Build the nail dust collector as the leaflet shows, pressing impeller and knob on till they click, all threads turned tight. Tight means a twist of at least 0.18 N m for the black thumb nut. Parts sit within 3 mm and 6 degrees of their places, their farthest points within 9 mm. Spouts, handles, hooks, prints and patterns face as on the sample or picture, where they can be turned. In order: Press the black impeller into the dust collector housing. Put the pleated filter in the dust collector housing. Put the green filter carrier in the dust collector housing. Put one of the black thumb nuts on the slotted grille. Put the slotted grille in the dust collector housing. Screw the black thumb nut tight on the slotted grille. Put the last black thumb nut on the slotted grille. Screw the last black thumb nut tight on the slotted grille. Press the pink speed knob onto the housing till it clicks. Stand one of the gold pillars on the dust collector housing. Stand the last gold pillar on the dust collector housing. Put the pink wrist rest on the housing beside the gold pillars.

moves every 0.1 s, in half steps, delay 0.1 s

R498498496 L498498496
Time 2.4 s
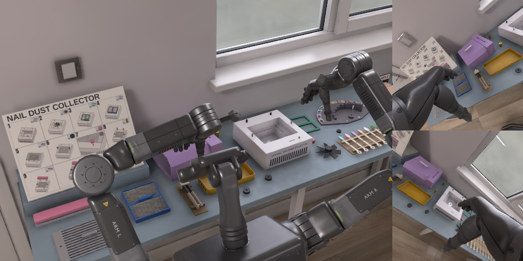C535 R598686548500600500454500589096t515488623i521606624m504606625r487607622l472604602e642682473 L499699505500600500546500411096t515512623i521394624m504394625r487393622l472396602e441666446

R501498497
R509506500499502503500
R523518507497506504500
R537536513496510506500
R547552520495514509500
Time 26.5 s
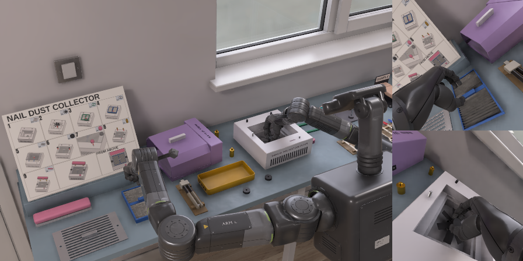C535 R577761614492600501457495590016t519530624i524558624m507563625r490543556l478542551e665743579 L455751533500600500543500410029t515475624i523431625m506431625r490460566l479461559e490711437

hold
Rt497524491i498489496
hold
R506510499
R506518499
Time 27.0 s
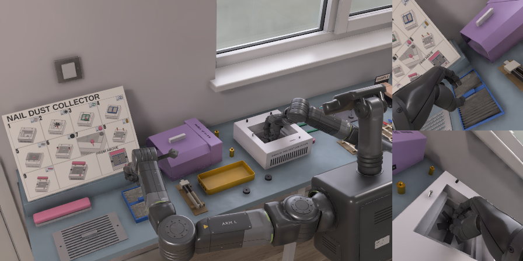C535 R577761614492600501457495590016t519530624i524558624m507563625r490543556l478542551e665743578 L455751533500600500543500410029t515475624i523431625m506431625r490460566l479461559e490711437

R506526499
R507532501
R507536501
Rt499525490m499486495
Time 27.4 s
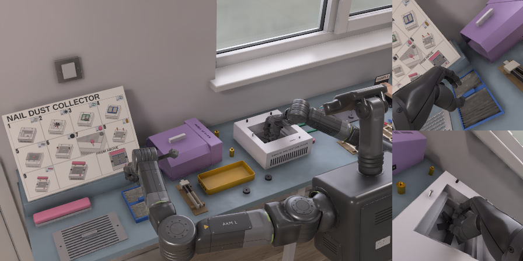C535 R577762614491600502457494590016t519529624i524557624m507562624r490543556l478542551e665744578 L455751532500600500543500410029t515475624i523431625m506431625r490460566l479461559e490711437

hold
R509536500
hold
hold
R508524498
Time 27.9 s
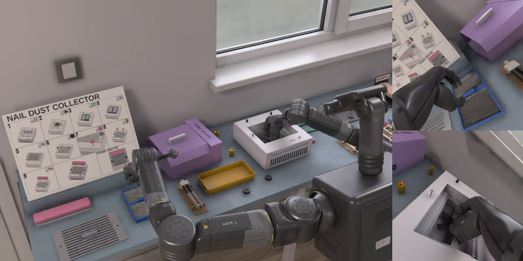C535 R576762614490600502457494590016t519529624i524557624m507562624r490543556l478542551e665744578 L455751533500600500543500410029t515475624i523431625m506431625r490460566l479461559e490711437

R508512498
R508500498
R508492498
R508490498
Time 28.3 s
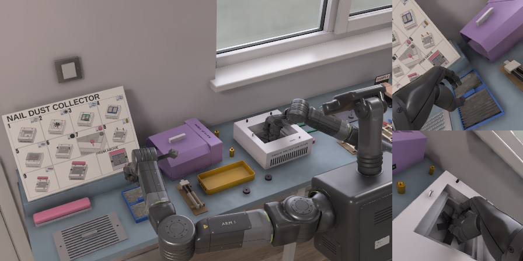C535 R576762614492600501457495590016t519529624i524557624m507562624r490543556l478542551e665744578 L455752533500600500543500410029t515475624i523431625m506431625r490460566l479461559e490711437

R508490498
hold
hold
hold
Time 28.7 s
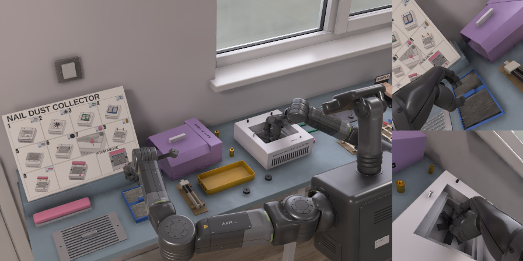C535 R577762614493600501457496590016t518528624i524557624m507562624r490543556l478542551e665744578 L455751533500600500543500410029t515475624i523431625m506431625r490460566l479461559e490711437

R503494501t500515495i499495498m499492497
R503496501t500501500i500499500m500499500
Rt500499500i500501500m500501500
Rt500499500i500502500m500502500
Rt499499500i500502500m500502500
Rt499498500i500503500m500503500
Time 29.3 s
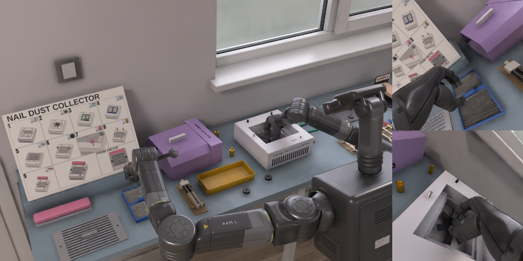C535 R577762614493600501457496590020t519526624i524559624m507564625r490543556l478542551e665744578 L455751533500600500543500410029t515475624i523431625m506431625r490460566l479461559e490711437

R502500499t499497500i500503500m500503500
Rt499497499
hold
Rt500501500i500502500r500499501l500500501
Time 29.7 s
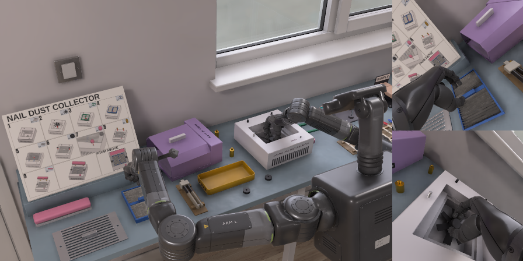C535 R577762614493600501457496590026t518523624i524562624m507567624r490543556l478542551e665744578 L455751533500600500543500410029t515475624i523431625m506431625r490460566l479461559e490711437

hold
L502508499
L502528499
L502546499
L502554499
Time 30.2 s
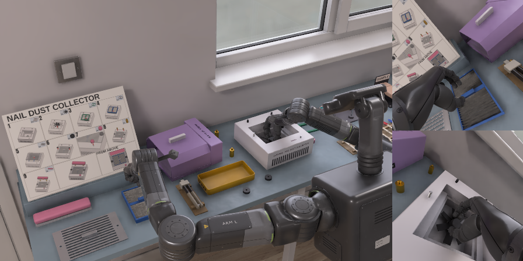C535 R577762614493600501457496590026t519524624i524564624m507567624r490542557l478542552e665744578 L455753533500600500543500410029t515475624i523431625m506431625r490460566l479461559e490711437

Rm501501501 L502546499
L502536499
L502520499
Rm500502501
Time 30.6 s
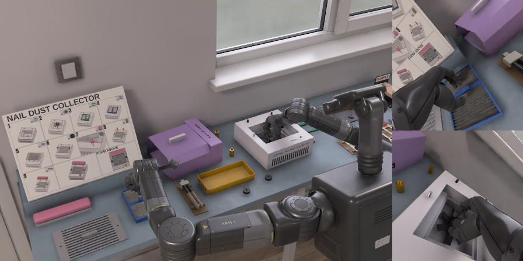C535 R577762614493600501457496590026t519524624i524564624m507567625r490542557l478542552e665744578 L455763533500600500543500410029t515475624i523431625m506431625r490460566l479461559e490713436

L502500499
hold
hold
Lt500495500i500504500m500505500
hold
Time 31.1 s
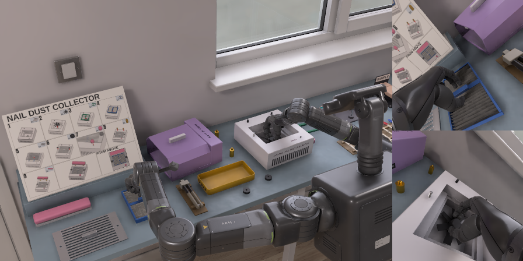C535 R577762614493600501457496590026t519524624i524564624m507567625r490542557l478542552e665744578 L455764533500600500543500410029t515475624i523431625m506431625r490460566l479461559e490713436

Lt500495500m500505500
Lt500496500i500504500m500505500
Rm500503500 Lt500496500i500504500m500505500
Lt500496500m500505500
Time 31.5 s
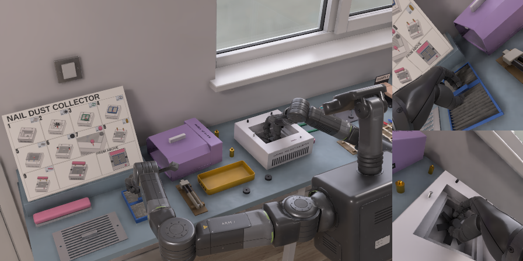C535 R577762614493600501457496590026t519524624i524564624m507567625r490542557l478542552e665744578 L455764533500600500543500410017t515469624i523436625m506438625r490460566l479461559e490713436

Lt500496500i500504500m500505500
Lt500496500i500504500m500505500
Rt497503500i499503501m499501501r500498509l501497507 Lt501500500i500504500m501500500
Rt497508499i499500500m499498500r500498507l501497506 Li500504500m500499499
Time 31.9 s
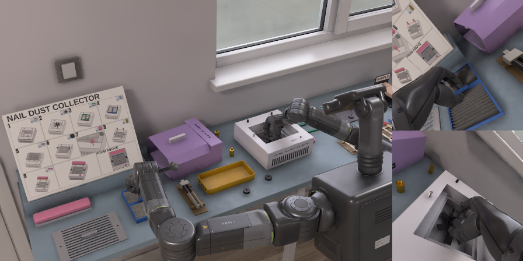C535 R577762614493600501457496590026t518524624i524564624m507568624r490542557l478542552e665744578 L455764533500600500543500410010t515466625i523441625m506442626r490460566l479461559e490713436

Rt498513497i499497499m499495499r500500503l501499502 Lt500498499i500501500m500502499
Rt499511497r500500497l501501498 Lt500487496i499504498m499507497r500500499l500500499
Rt499507498i500497500m500498500r500500497 Lt502477491i499508496m499512495r500500497l500500497
Rt499504500i500500501m500500501r500500497l501501498 Lt503470487i498512494m499514493l501500497
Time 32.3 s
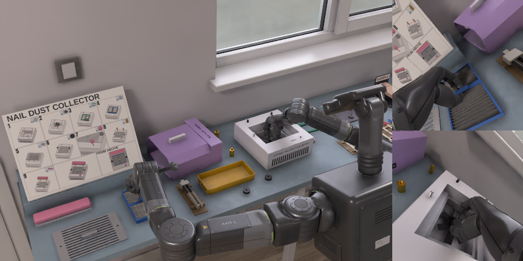C535 R577762614493600501457496590020t517528624i523562624m506565624r490541561l479540555e665744578 L455764533500600500543500410008t515465624i523442625m506443625r490460566l478461559e490713436

Rt499502500i500502501m500501501l500500498 Lt503472488i498513495r500500497
Rt499501500r500501499 Lr500500497l501499498
Rm500502501l500499500 Ll501499498
Rt499501500i501502501r500500502l500500502 Lr500500497l500500498
Rt499501500 Lr500500497l500500498
Rt499500500r500500503l501500502 Ll501502500
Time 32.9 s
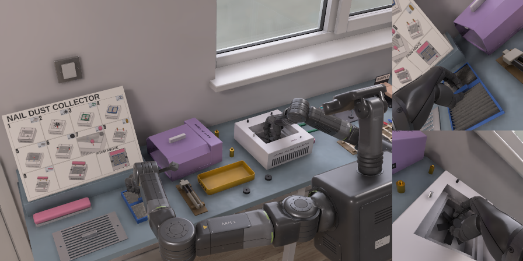C535 R577762614493600501457496590023t516526624i523564625m506565624r490541559l478540554e665744578 L455764533500600500543500410006t515464624i524442625m506443625r490460561l479460555e490713436

Ri500501500m500502501l501499502
Rr500500502
hold
Rr500500501l500500501 Ll501500500
Rr500500501
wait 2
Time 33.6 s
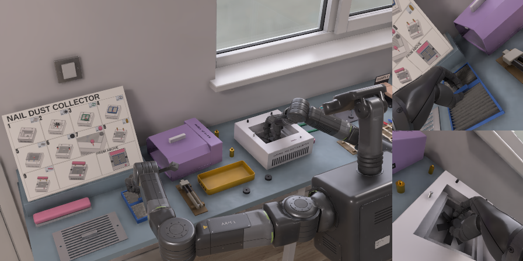C535 R577762614493600501457496590025t516525624i524565625m506565624r490541564l479539558e665744578 L455764533500600500543500410006t515464624i524442625m506443625r490460559l480462554e490713436

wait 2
R504478498r500500501l500500501 L502480499
R504458498 L502460499
R502440499t499500500i500503500m500502500r500500502l500500502 L503438501
R502438499e485464511 L504426498
R502438499r500499501e485460511 L504412498
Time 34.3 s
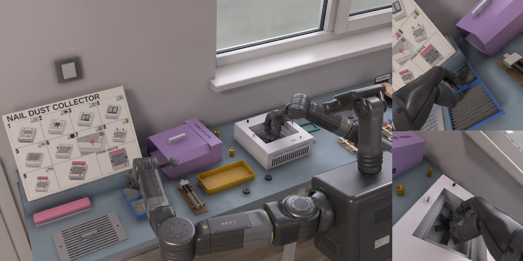C535 R577756614493600501457496590025t516526624i524566625m506567625r490541565l478539559e664741579 L455758533500600500543500410006t515464624i524442625m506443625r490460559l480462554e490712436

R502436499 L501398502
R501434497 L500392509
R504434505499500498500 L497398521
R510442535 L486422549
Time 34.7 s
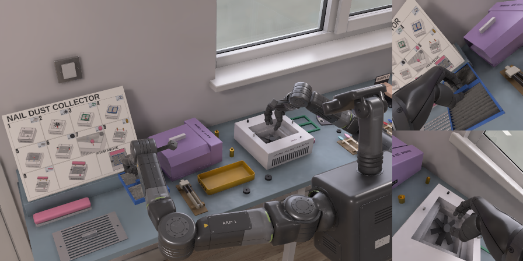C535 R577744614493600501457496590028t515525624i524568625m506568625r490540566l478539560e661734581 L455741533500600500543500410006t515464624i524442625m506443625r490460559l480462554e490709439

R519456568501502497500 L483452570
R529476597501502497500 L505480557
R538488604501502497500 L536492525e500492509
R561494568500502496500 L549494487
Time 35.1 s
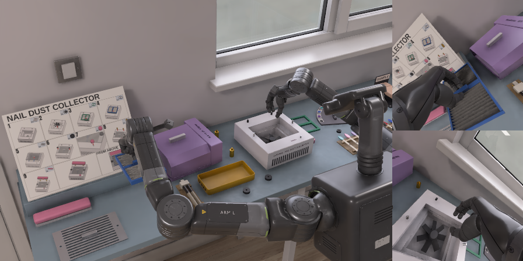C535 R580735625495600500458497591028t515525624i524568625m506568625r490540566l478539560e660726583 L453730544501600500543500410006t515464624i524442625m506443625r490460559l480462554e488706452

R583494520500502496500e556500506 L544494472
R590496466500502496500 L527494478
R584498431
R577502410501502497500
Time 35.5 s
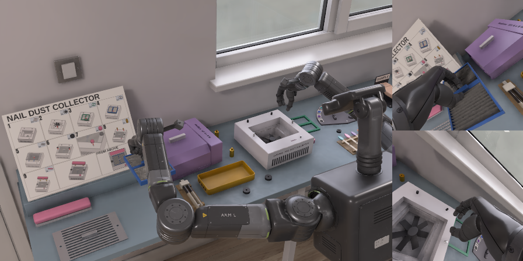C535 R594734632497600500459499591028t515525624i524568625m506568625r490540566l478539560e669726584 L460730541500600500543500410006t515464624i524442625m506443625r490460559l480462554e489706447

R570500411498502496500
R559500425e554510492 L502498499
R546498443498500496500e546496494
R527498467499500498500e528492498
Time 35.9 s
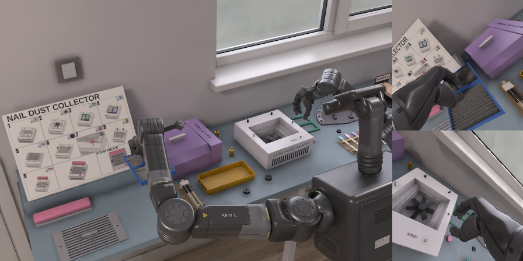C535 R607735616499600501460499591028t515525624i524568625m506568625r490540566l478539560e682730582 L460730541500600500543500410006t515464624i524442625m506443625r490460559l480462554e489706447

Re509494500
hold
hold
hold
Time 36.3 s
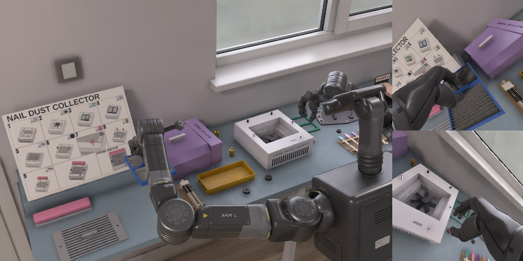C535 R610735612500600500460500591028t515525624i524568625m506568625r490540566l478539560e686729582 L460730541500600500543500410006t515464624i524442625m506443625r490460559l480462554e489706447

Rt500499500i500502500
Rt500491501i499511502m499493496
Rt499478502i497524502m499479477
Rt500468499i494530499m500477461
Rt501474498i495523497m502486460
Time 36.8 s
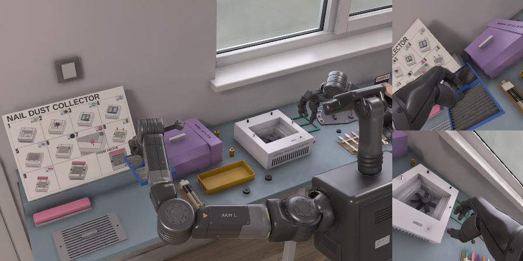C535 R610735612500600500460500591037t515517626i523580628m504559618r490540566l478539560e686729582 L460730541500600500543500410006t515464624i524442625m506443625r490460559l480462554e489706447

Rt500482496i494515496m501495472
Rt500491498m500499488
Rm500499494
Rm500500498
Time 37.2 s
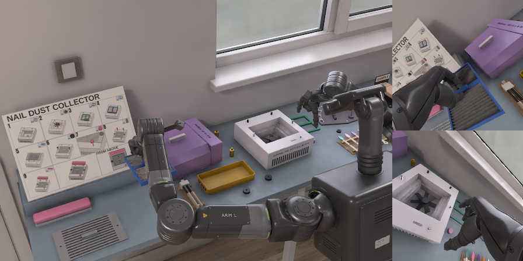C535 R610735612500600500460500591070t515489623i516605624m506544576r490540566l478539560e686729582 L460730541500600500543500410006t515464624i524442625m506443625r490460559l480462554e489706447

R502500504t500509502i500491502
R495500522t500515502i500485502
R487500546t500515500i500483497
R476500576500502500500t500511496i500488492
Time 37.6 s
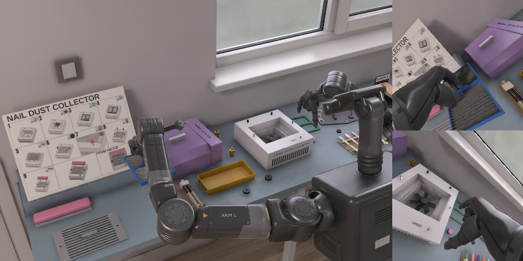C535 R610735613500600500460500591060t515495625i515597625m506544574r490540566l478539560e686729582 L460730541500600500543500410006t515464624i524442625m506443625r490460559l480462554e489706447

R471500596t500509490i500489485
R468502609t501511484i501490486
R469500612t500509486i501490490
R471502611t501511490i502490496
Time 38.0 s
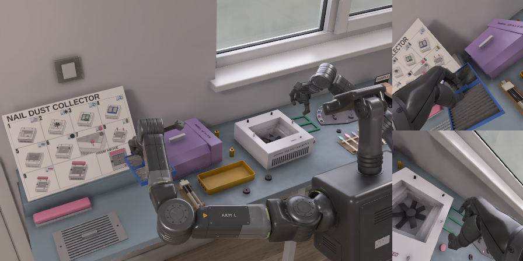C535 R604735630500600499460501592036t516511616i515579611m506544574r490540566l478539560e677726583 L460730541500600500543500410006t515464624i524442625m506443625r490460559l480462554e489706447

R484502605503502501500t501511496i501494499
R525506579t501509499i500495500
R569516547503504501500t500502500i500497500e538502500
R593540518t500499500
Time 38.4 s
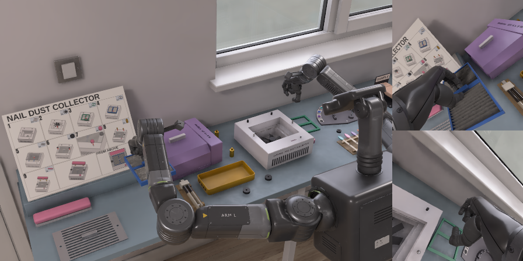C535 R601736650501600499461501592018t517523606i517570607m506544574r490540566l478539560e667721584 L460730541500600500543500410006t515464624i524442625m506443625r490460559l480462554e489706447

R583564498t500499500
R552590493t500499500
R522598496t500504499i501495499m500500498r500500499l501500499
R504586498500502500500t500502500i500500501m500500499r500501500l501500500
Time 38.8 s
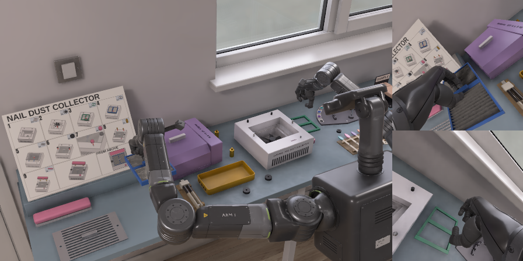C535 R616748652500600500462500593018t517523606i517568607m506544574r490540566l478539560e682729582 L461730541500600500543500410006t515464624i524442625m506443625r490460559l480462554e489706446

R501562497t500504499i500497499
R503532496t500501500i499502500m500500501r500500501
Ri500502500
R502498499
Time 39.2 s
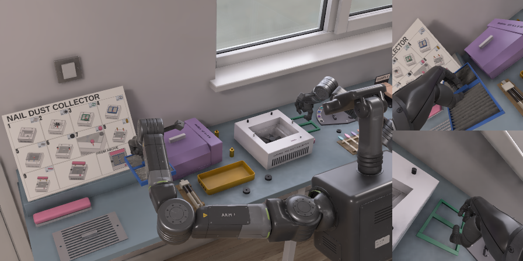C535 R617761652500600500463500593013t517526606i517566607m506543573r490540566l479539560e684736580 L460730541500600500543500410006t515464624i524442625m506443625r490460559l480462554e489706447

hold
hold
hold
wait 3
R502518499
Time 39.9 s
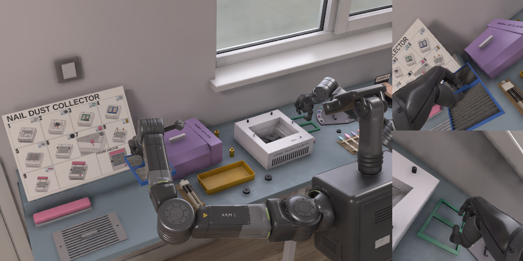C535 R617761652500600500463500593015t517526606i517568608m506543574r490540566l479539560e684736580 L460730541500600500543500410006t515464624i524442625m506443625r490460559l480462554e489706447

R502538499
R501552497
R499546498501498502500
R499538498
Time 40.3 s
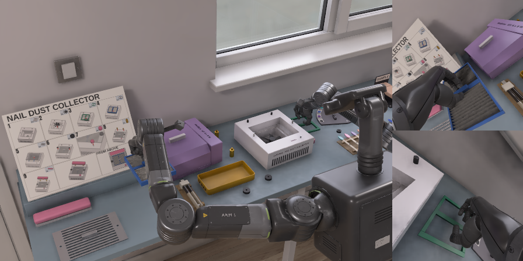C535 R616768652500600500463500593015t517526606i517568608m506543574r490540566l479539560e684739579 L460730541500600500543500410006t515464624i524442625m506443625r490460559l480462554e489706447

R502528499
R504514498
hold
hold
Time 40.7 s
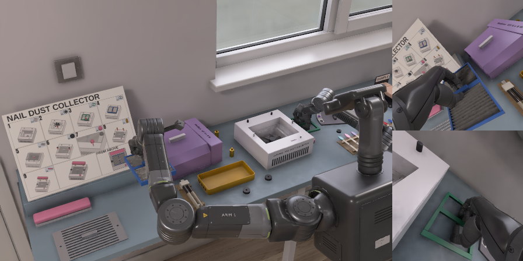C535 R616773651500600500462500592015t517526606i517568607m506543574r490540566l479539560e684742578 L460730541500600500543500410006t515464624i524442625m506443625r490460559l480462554e489706447

R502500499t501504500i500495500
hold
hold
Rt500502500i500496500
Ri500496501
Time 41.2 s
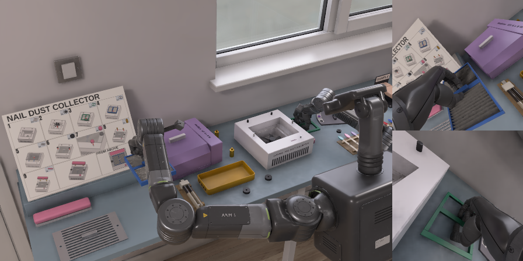C535 R616774651500600500462499593009t518530606i518564607m506543574r490540566l479539560e684742578 L460730541500600500543500410006t515464624i524442625m506443625r490460559l480462554e489706447

Rt500502501i501496501
Rt500503500i500496500
Rt500504500i500495500
Ri500495500
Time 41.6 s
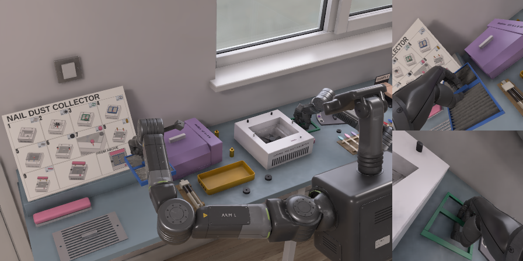C535 R616773651500600500462499593005t517532607i518560608m506543574r490540566l479539560e684742578 L460730541500600500543500410006t515464624i524442625m506443625r490460559l480462554e489706447

Rt500501500i500500501
Rt500501499i500499499m500500499r500500499l500500499
Rt501502498i501498498m500500497r500500497l500500497
hold
Rt501503499i501496499m500500497r500500497
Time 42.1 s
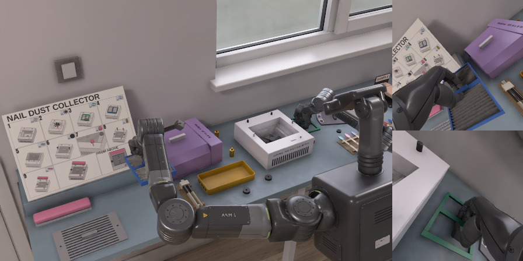C535 R616774651500600500462500593002t518534606i519558607m506544572r490540564l479539558e684742578 L460730541500600500543500410006t515464624i524442625m506443625r490460559l480462554e489706447

Rt500503499i500496499m500500497r500500497l500500498
Rm500500497r500500497l500500498
Rm500500497r500500497l500500498
R504496500m500500497r500501497l500501498
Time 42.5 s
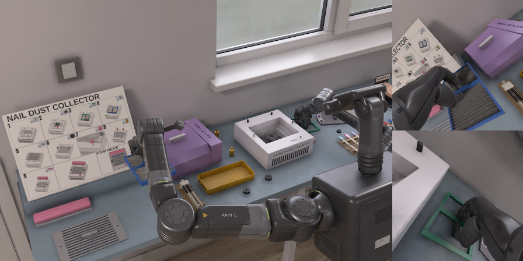C535 R616773651500600500462499593001t518534606i518557607m506544569r490540561l479539555e684742578 L460730541500600500543500410006t515464624i524442625m506443625r490460559l480462554e489706447

R504480500e499486507
R503458501500498500500m500501498l500501498
R500434500500486500500
R501424497500472500500t500504498i501496498m500501498r499501499
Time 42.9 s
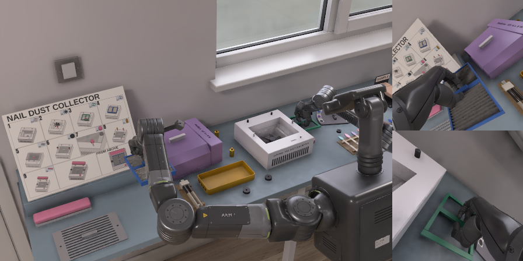C535 R616769652500600500461500592002t518534606i518557608m506544566r490541559l478541553e685740579 L460730541500600500543500410006t515464624i524442625m506443625r490460559l480462554e489706447

R502420499498462501500
R502420499498458501500
R495424498500458500500
R486432493501456502500
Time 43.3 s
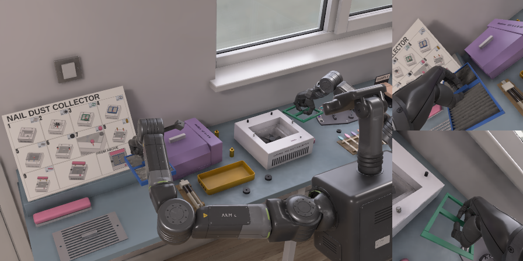C535 R616754652500600499440501580002t518534606i519557608m506545564r490542558l478541553e684733581 L460730541500600500543500410006t515464624i524442625m506443625r490460559l480462554e489706447

R473446491501458502500
R464458486500458500500
R452472483500458500500
R442480481500458500500
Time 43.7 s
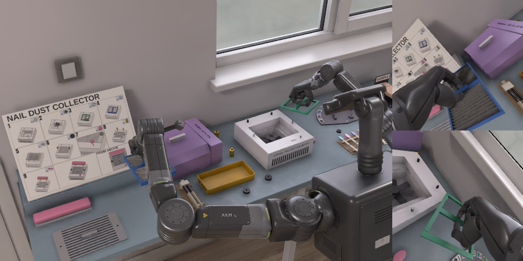C535 R610745650500600500420500559002t518534606i519557608m506545564r490542558l478541553e679727583 L460730541500600500543500410006t515464624i524442625m506443625r490460559l480462554e489706447

R434490478500458500500
R431494476500458500500
R430498474501458502500
R431498471501458502500
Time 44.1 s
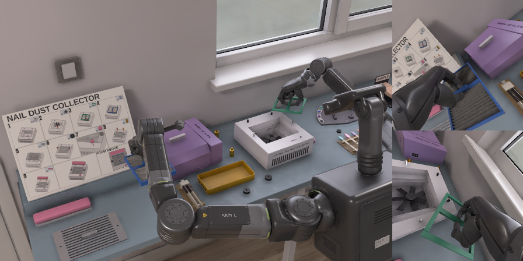C535 R597743646500600499406500534002t518534606i519557608m506545564r490542558l478541553e667723584 L460730541500600500543500410006t515464624i524442625m506443625r490460559l480462554e489706447

R439498465500458500500
R447498459500458500500
R458496449500456500500
R468498442500456500500
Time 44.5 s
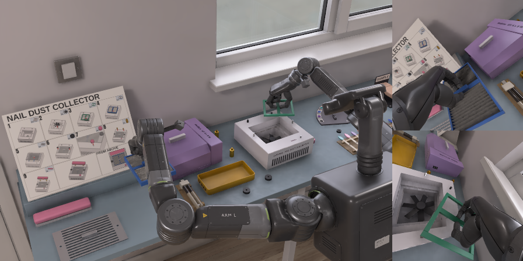C535 R585743639500600500400500507002t518534606i519557608m506545564r490542558l478541553e655719583 L460730541500600500543500410006t515464624i524442625m506443625r490460559l480462554e489706447

R477496433500458500500
R483498426498458501500e496514495
R490498423498458501500e504518498
R492500424500458500500e501518497
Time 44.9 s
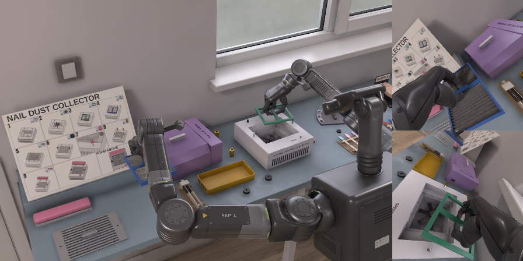C535 R580743627500600500402500478002t518534606i519557608m506545564r490542558l478541553e651720582 L460730541500600500543500410006t515464624i524442625m506443625r490460559l480462554e489706447

R496508436500462500500
R497516453498466501500
R500514473498478501500
hold
